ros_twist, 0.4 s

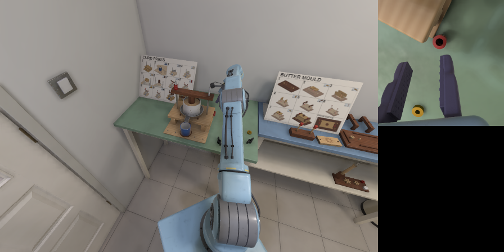R 653 -318 103, 1 44 -90, 100 -4 0, 34. Base. Head -23 46. Camera 14 153 677, 64 -27 -72, -39 -92 0

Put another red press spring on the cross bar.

twist: {linear: {x: -0.007, y: -0.002, z: -0.019}, angular: {x: 0.01, y: 0.01, z: 0.10}}
gripper: {position: 0.034}
cmd_vel: {linear: {x: 0.000, y: 0.000}, angular: {z: 0.000}}
head: {pan: 0.00, tilt: 0.00}
